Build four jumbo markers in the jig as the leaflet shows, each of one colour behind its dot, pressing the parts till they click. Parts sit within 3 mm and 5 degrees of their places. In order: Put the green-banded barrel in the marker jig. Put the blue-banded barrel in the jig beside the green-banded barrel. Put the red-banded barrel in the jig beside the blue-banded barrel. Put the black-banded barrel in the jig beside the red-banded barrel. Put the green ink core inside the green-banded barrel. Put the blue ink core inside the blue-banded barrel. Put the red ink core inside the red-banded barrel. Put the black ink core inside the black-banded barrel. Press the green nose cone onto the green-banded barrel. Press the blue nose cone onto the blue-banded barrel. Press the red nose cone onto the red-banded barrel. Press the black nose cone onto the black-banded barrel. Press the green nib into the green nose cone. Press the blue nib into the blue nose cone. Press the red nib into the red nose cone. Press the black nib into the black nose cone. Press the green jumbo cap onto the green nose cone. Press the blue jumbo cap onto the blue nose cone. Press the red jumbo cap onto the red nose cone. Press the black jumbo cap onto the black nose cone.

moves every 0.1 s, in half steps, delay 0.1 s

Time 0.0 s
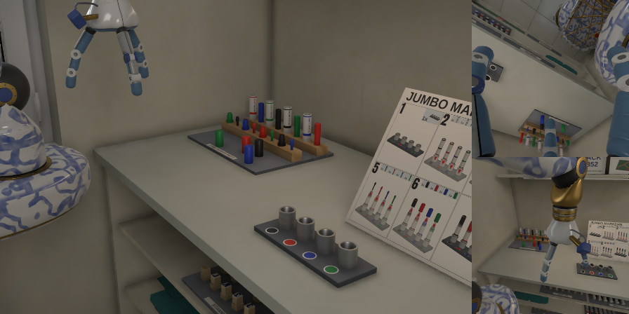C521 R445556495500600499445501583142t500418647i571541647m429541647e367484515

hold
B503499500
B512495500
B523490500
B532486500
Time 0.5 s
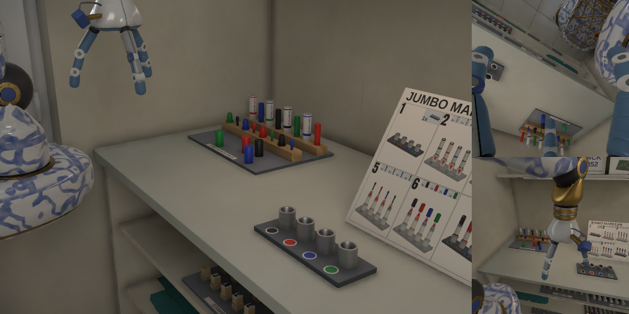C521 R451556496501600499445501583142t500418647i571541647m429541647e372484516

B538483501
B542482501
B542482500
B537483500
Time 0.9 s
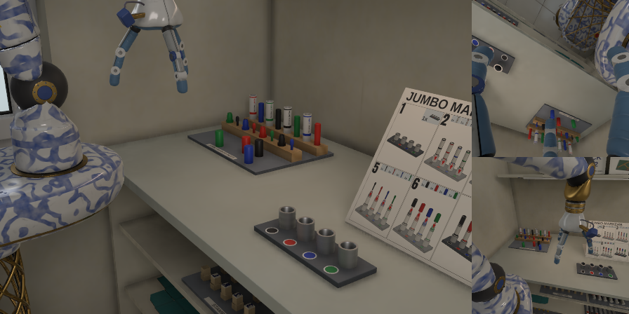C521 R469556499500600499445501583142t500418647i571541647m429541647e390484519

B530486501
B520491500
B510496500
hold
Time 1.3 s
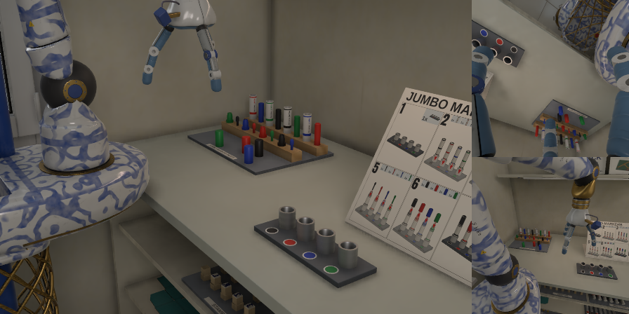C521 R479556501500600499445501583142t500418647i571541647m429541647e399484521

hold
hold
R506506521t500503500i498499500m502499500
R510512543500502500500t500508500i493496500m507496500
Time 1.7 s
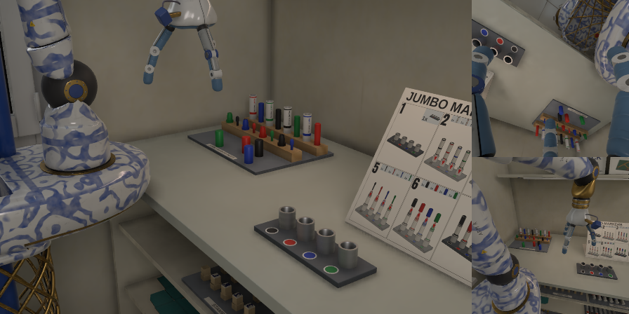C521 R479557502500600499445501583142t500419647i570541647m430541647e400484521

R520518570500504500500t500512500i490494500m510494500
R526524588502506501500t500510500i491495500m509495500
R529528601503508499500t500508500i491495500m509495500
R529530605503510499500t500506500i491495500m509495500
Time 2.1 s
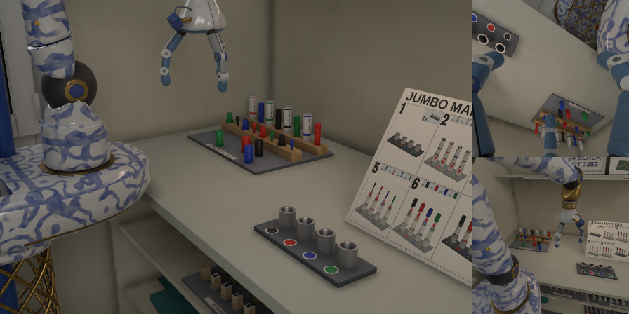C521 R485562520500600499448501586119t500432647i559534647m441534647e404483524

R528528607503510499500t500505500i491495500m509495500
R530528608504512497500t500506500i491495500m509495500
R530528608505514498500t500507500i491495500m509495500
R530528608505514498500t500507500i491494500m509494500
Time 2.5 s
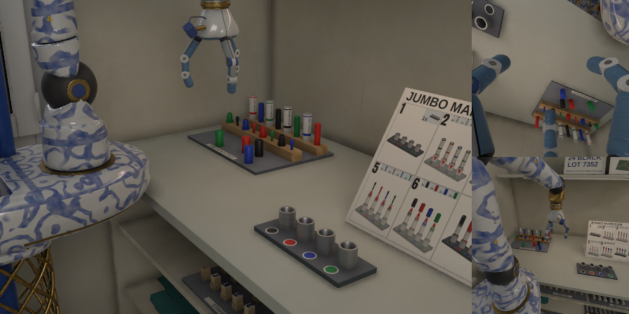C521 R491568543501600501456500590097t500440647i547528647m453528647e413482530

R532526609505514498500t500508500i490494500m510494500
R530526608505516498500t500508500i490494500m510494500
R530526608504516497500t500508500i496498500m504498500
R530526608504516497500t500508500i495497500m505497500
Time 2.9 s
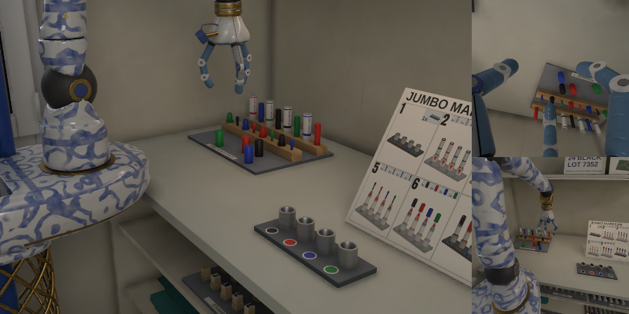C521 R497573563502600502465499594076t500449647i537521647m463521647e421483537

R531524611505516498500t500511500
R532524609505516498500t500503499i493496498m507496498
R532526609505516498500t500512497i483490495m517490495
R531526611505516498500t500502500i499500500m501500500
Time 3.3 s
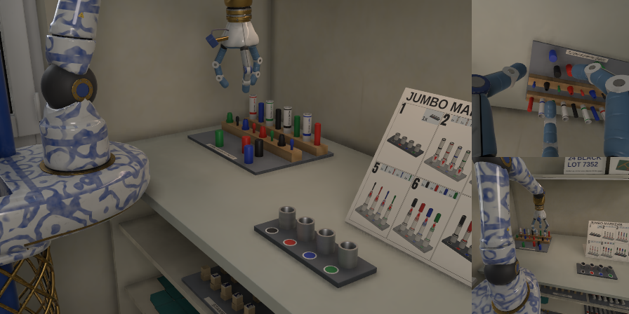C521 R505579589503600504478497597055t500459646i529516645m471516645e434487553

R530524608504516497500t500502500i505503501m495503501
R530524608504514495500t500498501
R532524609506512496500
R532524607505512498500
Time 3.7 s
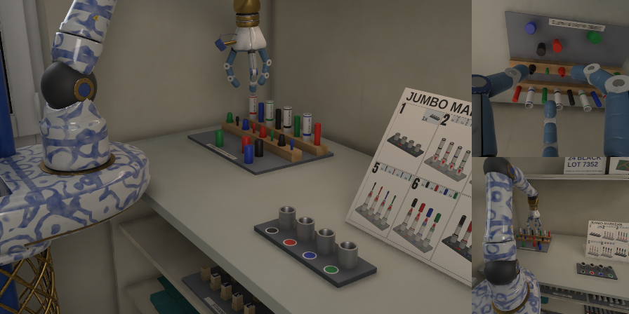C521 R511584609505600505487495599060t500461646i533519646m467519646e441493563

R532524609503512499500
R532526609504510497500e533564574
R532526609504508497500
R530524608504506497500
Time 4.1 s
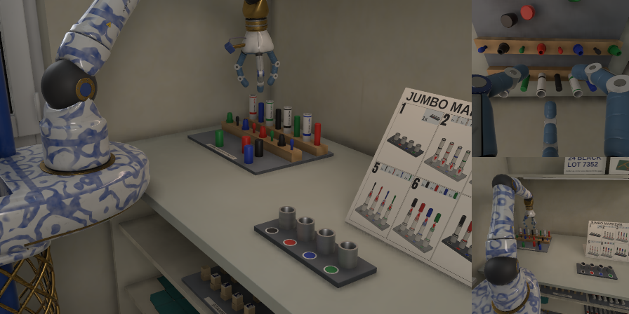C521 R518589632506600506495494600061t500461646i533519646m467519646e449505578

R532524604
R530526594
R521530570
R515530543
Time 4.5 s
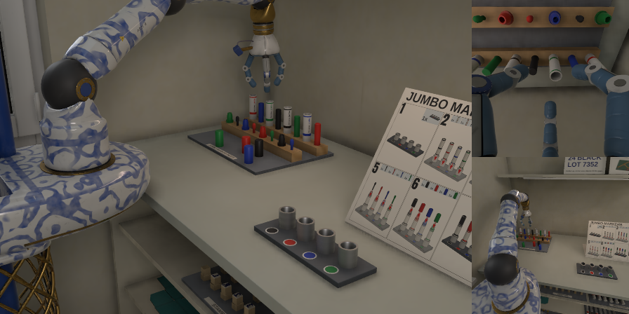C521 R524595653506600507497494600061t500461646i533519646m467519646e459525592

R508516520
R504506506
hold
hold
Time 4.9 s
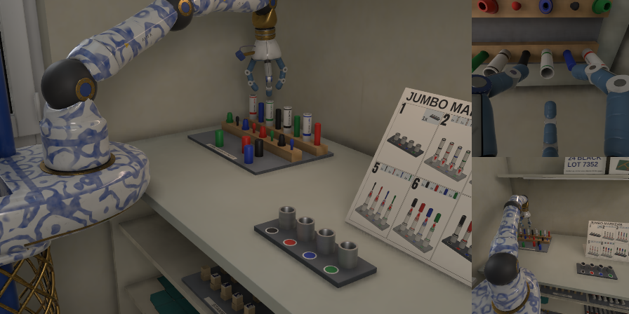C521 R525598656507599507497493600061t500461646i533519646m467519646e462535595

hold
hold
R503498499
hold
R500498500
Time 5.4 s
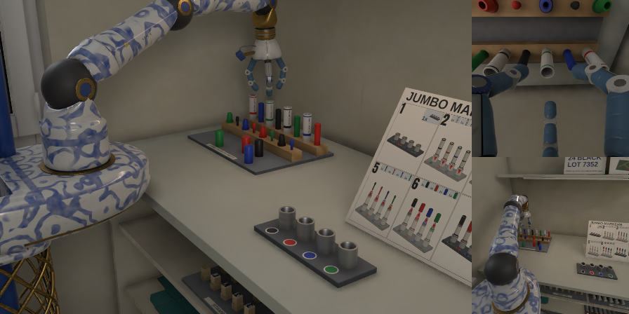C521 R525598656507599508497493600061t500461646i533519646m467519646e462534595

hold
R500498500
hold
R504510500t500505500i496498500m504498500
R509530500
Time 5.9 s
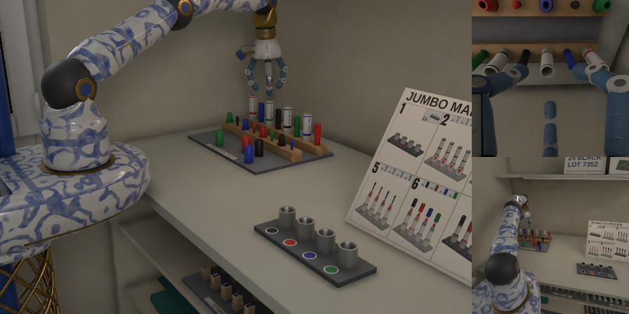C521 R525598656507599508497493600061t500461646i533519646m467519646e462535595

R512546499t500505500
R507552499t500504500i496498500m504498500
R500542500500502500500t500504500
R498528499t500504500i497498500m503498500
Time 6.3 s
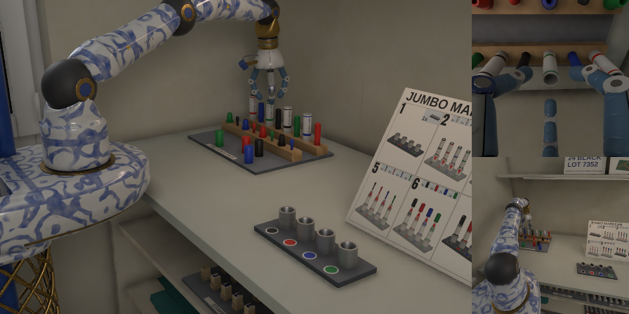C521 R527607656507599507497493600049t500468646i529517646m471517646e464539596

R500512500t500504500i497498500m503498500
Rt500504500i497498500m503498500
Rt500504500i497498500m503498500
R500500500t500504500i497498500m503498500
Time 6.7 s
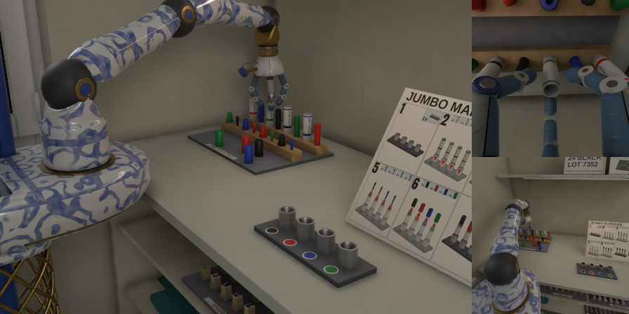C521 R527610656507599507498493600041t500473646i525515646m475515646e463539596

Rt500504500i497498500m503498500
Rt500504500i497498500m503498500
Rt500504500i497498500m503498500
Rt500504500i497498500m503498500
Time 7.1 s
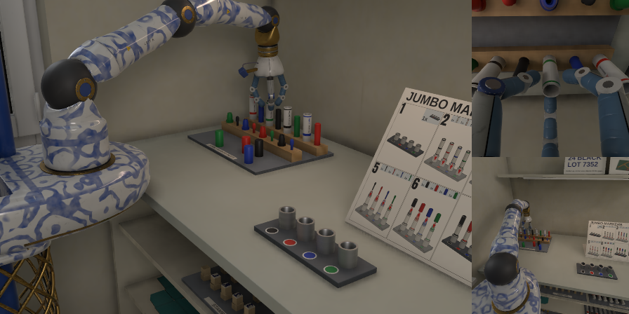C521 R527610656507599507498493600033t500477646i522513646m478513646e463539596

Rt500504500i497498500m503498500
Rt500504500i497498500m503498500
R500488500t500504500i497498500m503498500
R500468500t500504500i497498500m503498500
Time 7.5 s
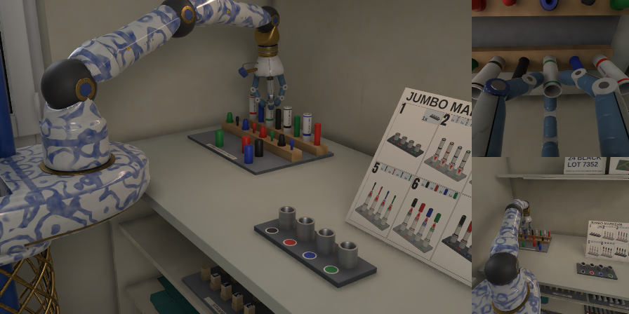C521 R527610656507599507498493600023t500483646i518510646m482510646e463539596

R499442497t500504500i496498500m504498500
R500418491t500501500i499500500m501500500
R502410479t500504498i494497497m506497497
R505412462t500508495i489494494m511494494
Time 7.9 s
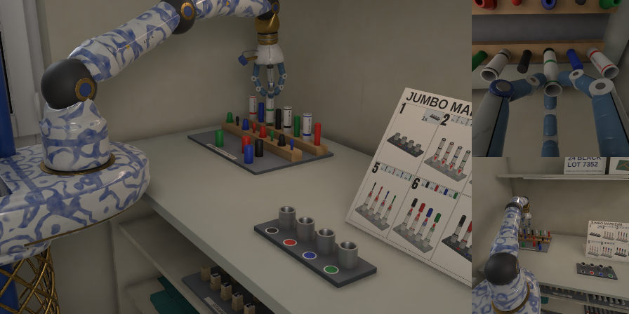C521 R527599656507599508498493600020t500485647i517510647m483510647e463536594

R508428442t500510495i487492493m513492493
R510446420
R511464405m512493494
R511480394
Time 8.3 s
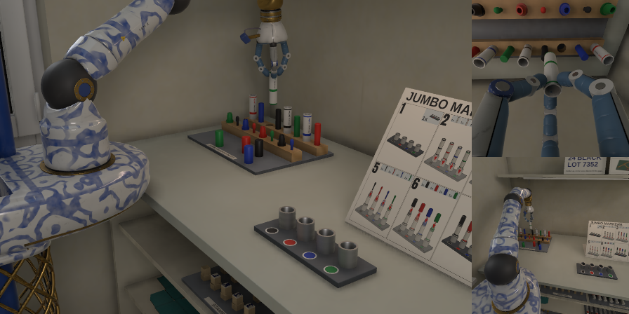C521 R529582641507599508498492600017t500486646i516509646m484509646e460517584

R513492391e480438450
R513498391
R513500391499498502500
R514500389
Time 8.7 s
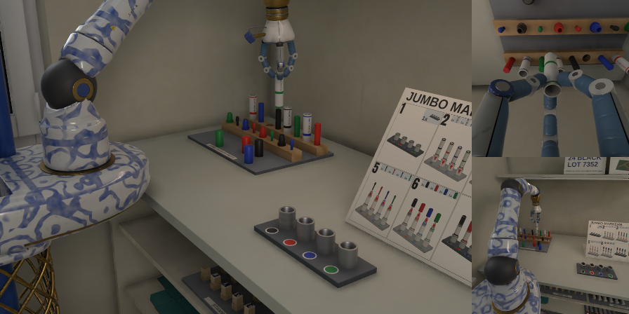C521 R531581618507599508498492600017t500486646i516509646m484509646e456505572

R514500389497500501500
R514500389
R514500389
R513500391499500502500
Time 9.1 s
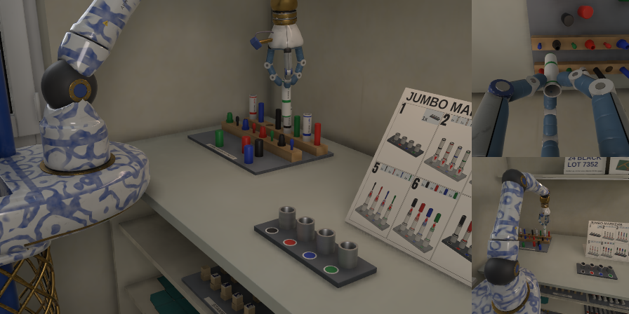C521 R534581594507599508497493600017t500486646i516509646m484509646e454499562

R513500391
R514500389497500501500
R514500389
R513502391
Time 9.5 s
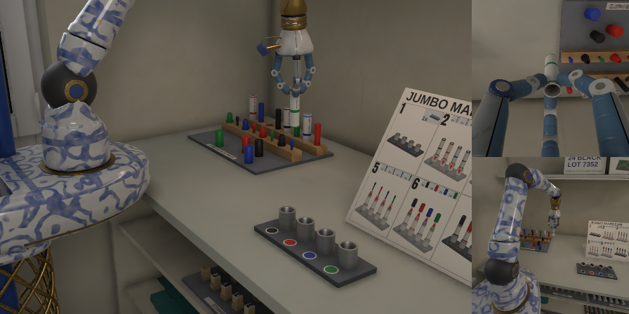C521 R536581570506600507497493600017t500486646i516509646m484509646e455496553

R516502390499500502500
R514500389e516504472
R514500389
R515500392
